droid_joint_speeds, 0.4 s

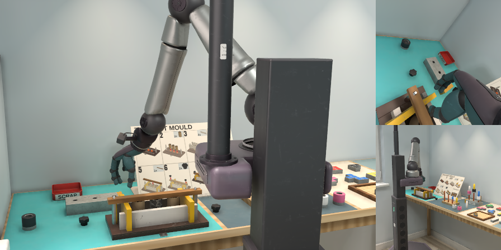R joints -58 41 -2 121 21 -19 -8, 320 377 143, 0 1 -100, 73 69 0, 38, tips 15 21 125, 24 73 126, 7 73 125, -10 40 66, -21 39 60. Torso joints 803. Base. Camera -937 355 565, 97 -14 -19, -14 -99 1

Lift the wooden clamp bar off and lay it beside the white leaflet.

[-0.17, -0.06, -0.21, 0.43, 0.69, -0.27, 0.26, 0.61, 0.000, 0.000, 0.000, 0.000, 0.000, 0.000, 0.000, 0.000, 0.000, 0.000, 0.000, 0.000, 0.000, 0.000, 0.000, 0.000, 0.000, 0.000, 0.000]
